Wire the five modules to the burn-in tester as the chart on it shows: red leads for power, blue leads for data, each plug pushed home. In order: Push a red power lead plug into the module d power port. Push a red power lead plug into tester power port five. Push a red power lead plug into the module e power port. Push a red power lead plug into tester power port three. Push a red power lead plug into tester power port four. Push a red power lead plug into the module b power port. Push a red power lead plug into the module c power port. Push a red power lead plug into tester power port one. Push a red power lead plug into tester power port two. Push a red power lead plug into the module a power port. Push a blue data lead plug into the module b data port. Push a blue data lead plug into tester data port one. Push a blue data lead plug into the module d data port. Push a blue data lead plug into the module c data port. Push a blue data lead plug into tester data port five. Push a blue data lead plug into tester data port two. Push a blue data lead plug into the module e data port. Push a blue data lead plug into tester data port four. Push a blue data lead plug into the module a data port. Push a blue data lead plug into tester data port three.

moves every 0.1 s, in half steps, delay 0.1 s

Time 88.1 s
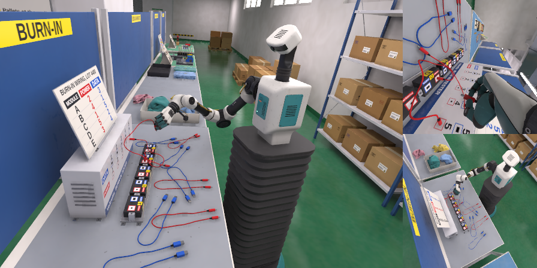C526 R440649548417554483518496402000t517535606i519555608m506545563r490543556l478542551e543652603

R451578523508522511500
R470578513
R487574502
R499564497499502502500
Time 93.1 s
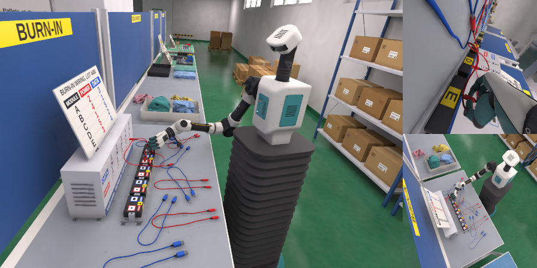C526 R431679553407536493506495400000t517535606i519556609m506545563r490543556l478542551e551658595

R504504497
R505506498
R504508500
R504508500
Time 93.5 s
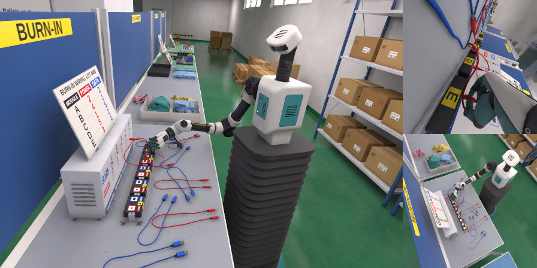C526 R431680553407536493506495400000t517535606i518556609m506545563r490543556l478542551e552658596

hold
hold
hold
R503510499
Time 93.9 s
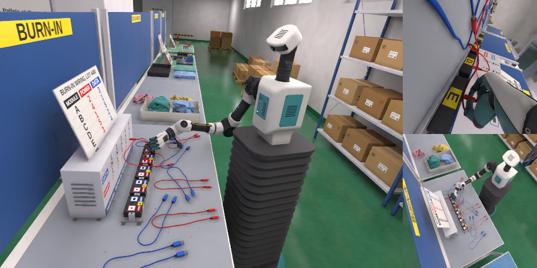C526 R431680553407536493506495400000t517535606i518556609m506545563r490543556l478542551e552658596

R503514499
hold
hold
hold
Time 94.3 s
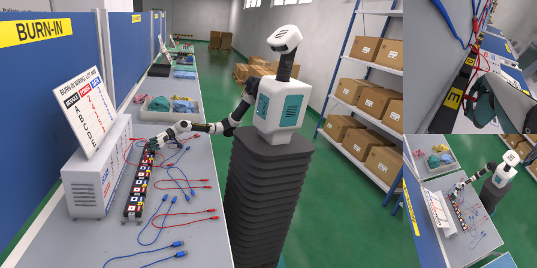C526 R431680553407535493506495400000t516536606i518556609m506545563r490543556l478542551e552658596

R504514500
R504518500
hold
hold
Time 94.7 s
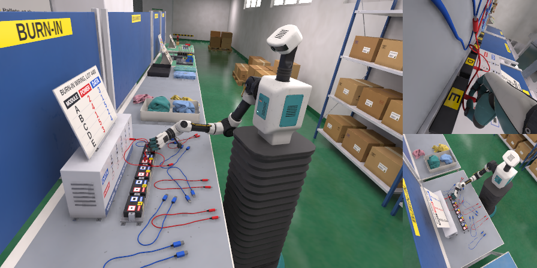C526 R431681553407535492506495400000t516536606i518556609m506545563r490543556l478542551e552658596

hold
hold
hold
R502518501
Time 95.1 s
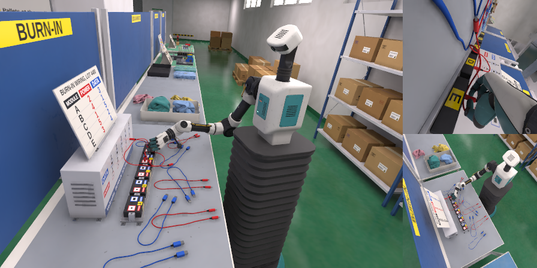C526 R431681553407535492506495400000t516536606i518556609m506545563r490543556l478542551e552658596

R500520500
hold
hold
hold
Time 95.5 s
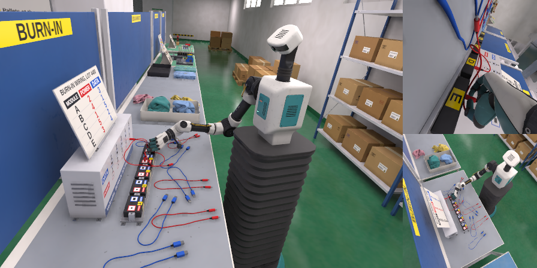C526 R431681553407535493506495400000t516536606i518556609m506545563r490543556l478542551e551658595

R502522501
R500524500
Rt504517490
R502522501
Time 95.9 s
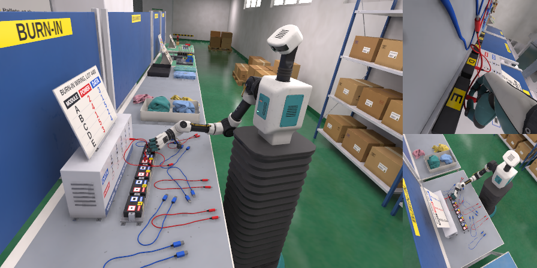C526 R431682553407535492506495400000t515536606i518556609m506545563r490543556l478542551e551658595

hold
hold
R502522501
R502524501
R502524501
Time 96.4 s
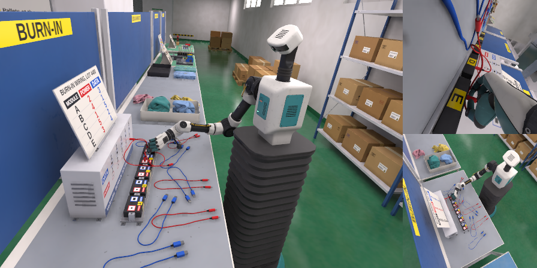C526 R431682553407535492506495400000t514536606i518556609m506545563r490543556l478542551e551658595

hold
hold
R502516501
R502508501
R503500499
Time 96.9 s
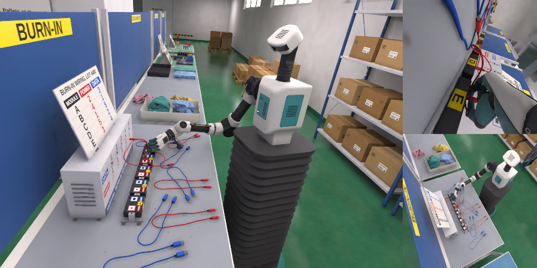C526 R431682553407535492506495400000t513536606i518556609m506545563r490543556l478542551e551658595

R501494498t505513493i503486491
R501494498t501505498i501495498
Rt499499500i500501500
Rt498496501i499503500
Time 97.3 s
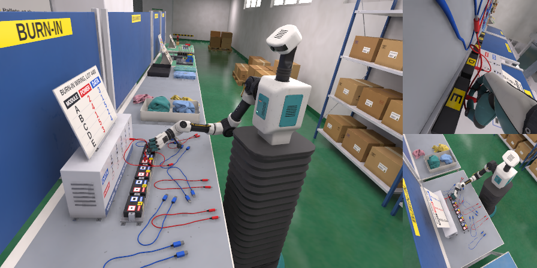C526 R431682553407536492506495400000t514536606i518557609m506545563r490543556l478542551e551658595

Rt499495501i499505500
Rt501492499i499511499m500499505r500498504l500498504
R501496498t503494501m500498507l500499503
Rt503497500i499504499m500498507r500498507l500498505
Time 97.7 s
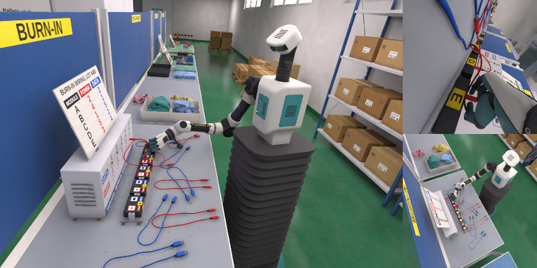C526 R431682553407536493506495400012t515528606i517567608m506543567r490541559l478540553e551658595

Ri500500499m500500506
Rt501501500i500498500m500501504r500500504l500500502
R501496498501500498500i500499500m500501503r500500502l501500502
R499494497501498485500t501500500r500500502
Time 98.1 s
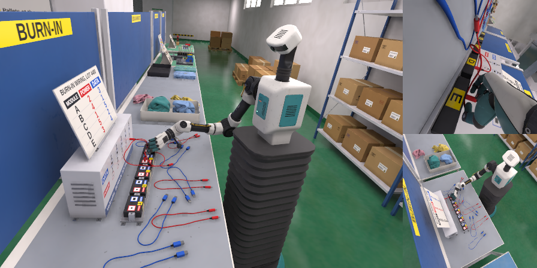C526 R431682553407536493506495400012t517528607i517567608m506543573r490541564l478540556e551658595

R497490496505498471500r500500502l500500502
R497488496508498461500l500500502
R497490496509500459500
R496490498507500458500
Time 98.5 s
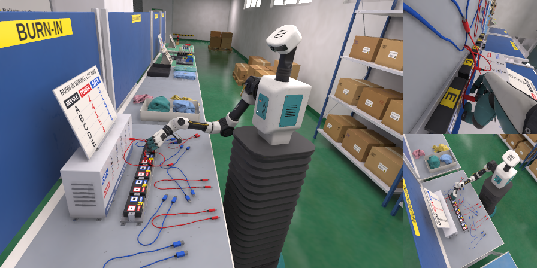C526 R431681553418556493506498400012t517528607i517566608m506543574r490541566l479539559e545657593

R496490498507500463500
R498490499504500475500
hold
Rm500500501
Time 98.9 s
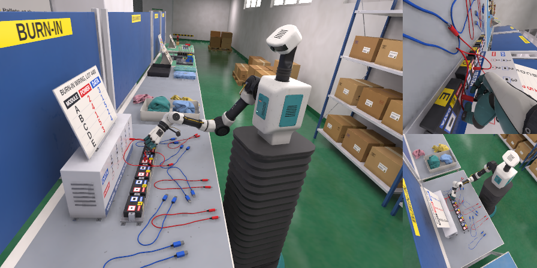C526 R431681553429570495506500400012t517528607i517566608m506543574r490541566l479539559e539655590

Rr500499500
Rt500505500i501495500
hold
Ri501495500
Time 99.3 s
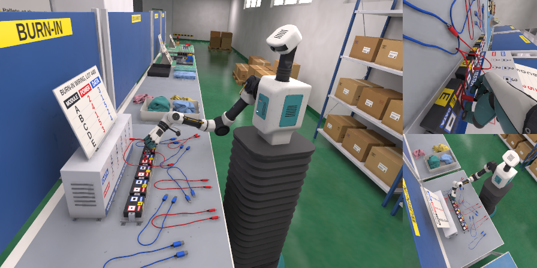C526 R431681553429571495506500400007t517531607i518563608m506543574r490540566l479539559e539654590

Ri500495500r500501500
Rt500501500i500495500
Rt500502500i500495500
Rt500503500i501494500
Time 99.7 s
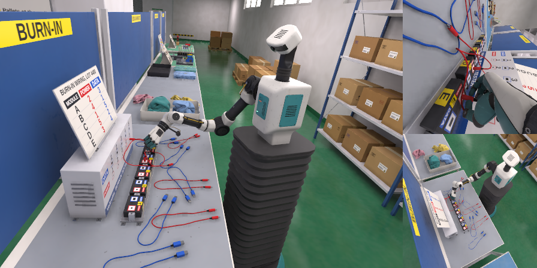C526 R431681553429571496506500400003t517533607i518558608m506543574r490540566l479539559e539654590

Rt500499499i500499499
Rt501507496i502493495m500500499r500500499l500500499
Rt502514492i503487491m500500497r500500497l500500497
Rt502518490i503483489m500500497l501500497
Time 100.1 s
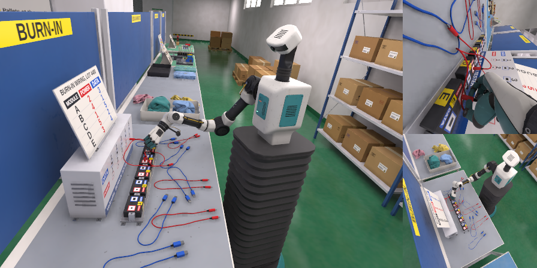C526 R431681553429571496506500400001t518534606i519556608m506544573r490540565l479539559e539654590

Rm500500497r500500497
Rt502515491i504484490m500500497r500500497l501501498
Rt502517490i504482489m500500497l500500498
Ri504482488m500500497r500500497l500500498
Rt502518490m500500497l500500498
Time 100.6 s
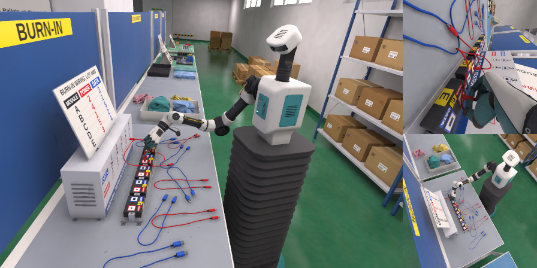C526 R431681553429571495506500400000t518535606i518556608m507544568r490540561l479540555e539654590

Rm500500497r500501497l500501498
hold
Rm500500497l500501498
Rm500501498r499501498
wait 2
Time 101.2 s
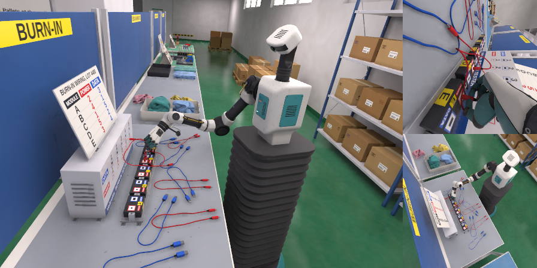C526 R431681553429571495506500400000t518535606i518556609m507544563r490542557l478541551e539654590

R498502499
R500504500
R500506500
R500510500
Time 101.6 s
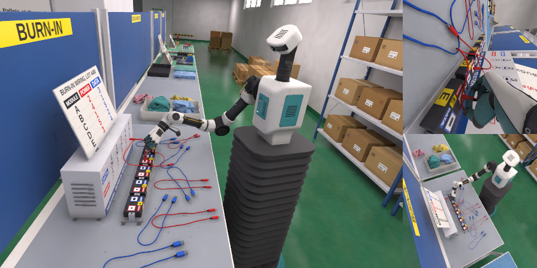C526 R431681553429570495506499400000t518535606i518556609m507545563r490542556l478541551e539654590

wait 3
R500510500
R502514501
R504516502
R504516502
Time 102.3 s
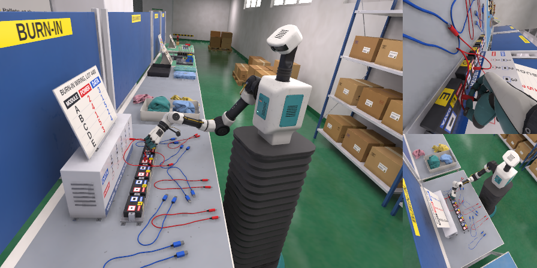C526 R431681553429570495506499400000t517535606i518556609m507545563r490542556l478541551e539654590

R504516502
hold
hold
R505520503
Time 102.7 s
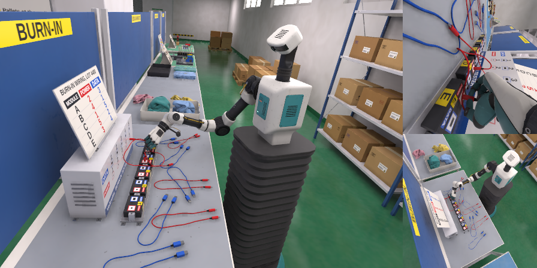C526 R431681553428570495506499400000t516535606i518556609m507545563r490542556l478541551e539654590

R507522504
hold
R506520506
hold
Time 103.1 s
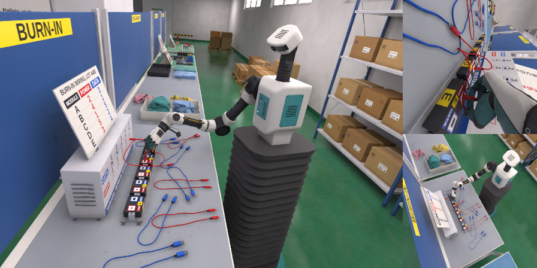C526 R431682553428570495506499400000t515536606i518556609m507545563r490542556l478541551e539655591

hold
R505522503
R505526503
hold
hold
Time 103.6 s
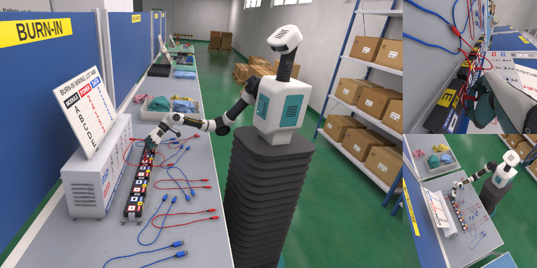C526 R431682553428569495506499400000t514536605i518557609m507545563r490542556l478541551e539655590

hold
R505518503
R504512502
R504506502
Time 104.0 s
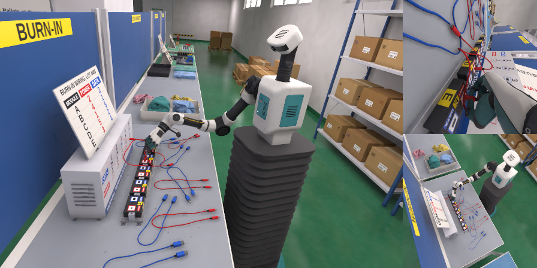C526 R431682553428570495506499400000t514536605i518557609m507545563r490542556l478541551e539655590

R502500501
R503494499
R501488498
hold
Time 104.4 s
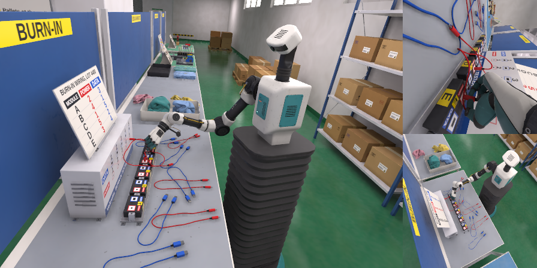C526 R431682553429571495506499400000t515536606i518556609m507545563r490542556l478541551e539655590

hold
hold
R503490499
R503488499t503513492i504485490m500501499r500502499l500501499
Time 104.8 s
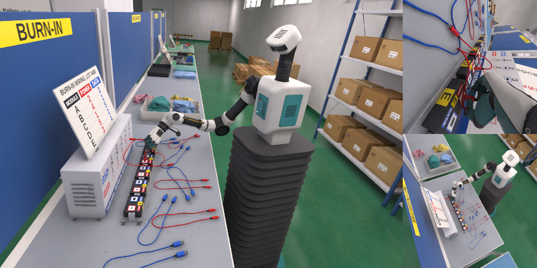C526 R431681553429571495506500400000t516536606i518556609m507545563r490542556l478541551e539655590

Rt502511494i503487492
Rt502513493i503486491
Rt502514492i504484490
Rt502516491i504483488
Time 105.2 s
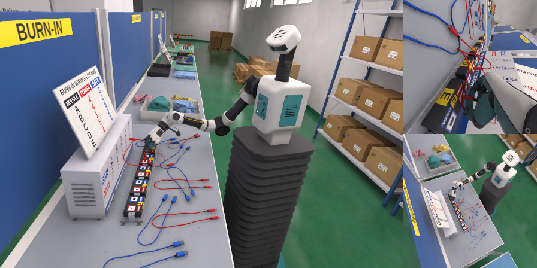C526 R431681553429571495506500400000t517535606i518556609m507546562r490544555l478542550e539655590

Rt502518489i504481486
R503490499
R503486499
R503484499
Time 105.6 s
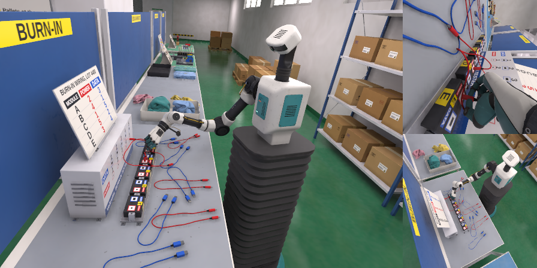C526 R431681553429570495506500400000t517535606i519556610m507546562r490544555l478542550e539655590

R503480499
hold
R503496499t503514492i503484490
Rt502510495i502488493
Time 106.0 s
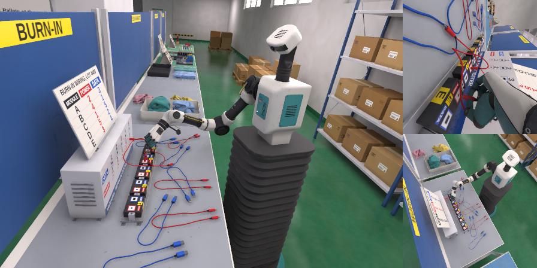C526 R431678553429570495506500400000t516536606i519556609m507546562r490544555l478542550e539654591

Rt502509496i502489494
hold
hold
hold
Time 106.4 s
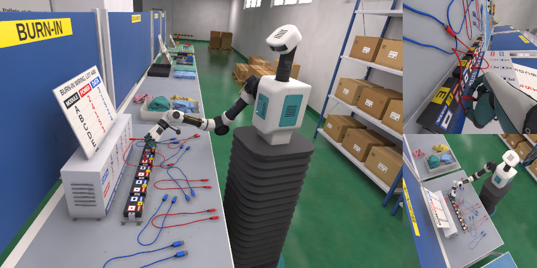C526 R431678553429571495506500400001t516535607i521555610m507546562r490544555l478542550e538654591

hold
R504498497496500507500
R505498496493500517500
R506498494490500522500
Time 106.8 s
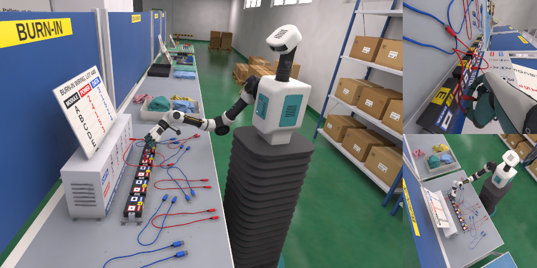C526 R431678553427569494506498400000t516535607i521555610m507546562r490544555l478542550e539654591

R506498494489500524500
R503498495489500524500
R503498495490500522500
R503498495494500515500
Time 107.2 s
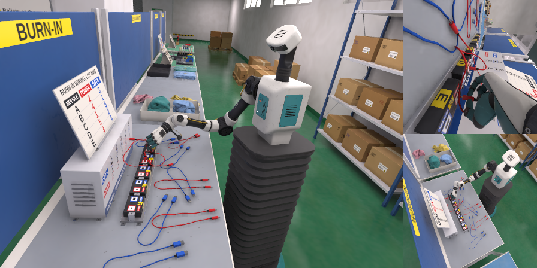C526 R431678552418556490507492401000t516535607i521555610m507546562r490544555l478542550e544656594

R504498497
R504498505
R508498511
R510498515
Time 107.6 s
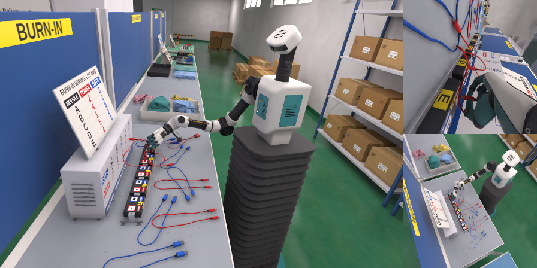C526 R431678552415552489507491401001t516535607i521555610m507546562r490544555l478542550e547656597

R510498515
R510498515
R510496515
R510496515
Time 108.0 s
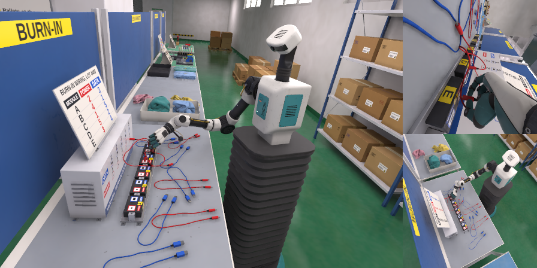C526 R433678556415552489507491401001t516535607i521555610m507546562r490544555l478542550e549655601

R508496514
R507496508
hold
R498496492
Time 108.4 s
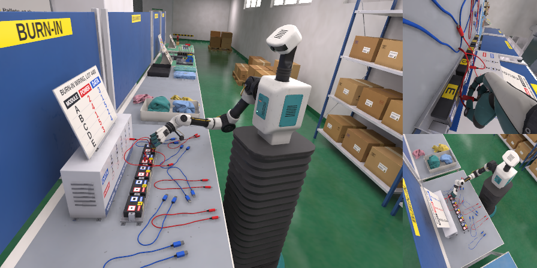C526 R434678558415552489507491401001t516535607i521555610m507546562r490544555l478542550e549654603

R494494485
R491492479
R494492478
R493492480
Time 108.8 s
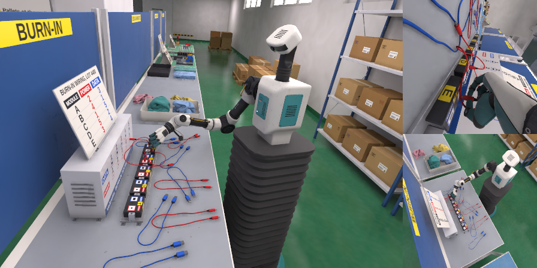C526 R433678555415552489507491401001t516535607i521555610m507546562r490544555l478542550e548655601

R494492481
R495494488
hold
hold
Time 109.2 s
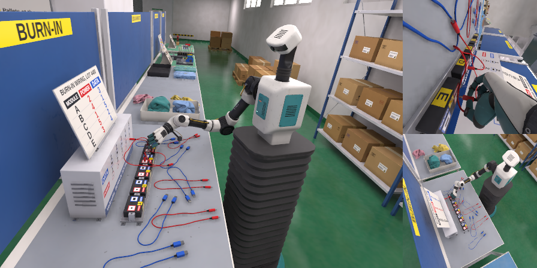C526 R431677553415552489507491401001t516535607i521555610m507546562r490544555l478542550e547656597

hold
hold
R505496503498500499500
R508496507496500500500
R510498510494500499500
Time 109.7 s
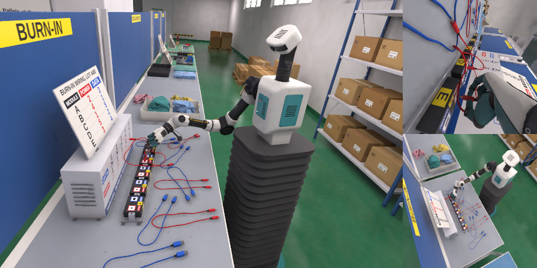C526 R432677553415552488507489401001t516535607i521555610m507546562r490544555l478542550e547656598

R509498509
R506500506497500501500
R504502500
R503504499
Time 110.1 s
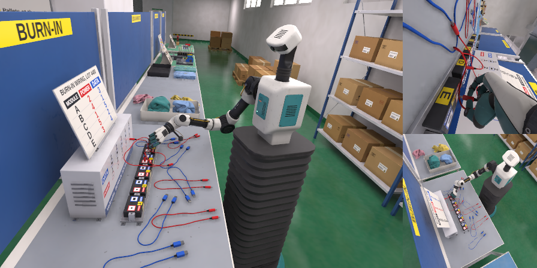C526 R433678555415552487507487401001t516535607i521555610m507546562r490544555l478542550e548655601

R501502498
R498500495
R495496488
R494496485
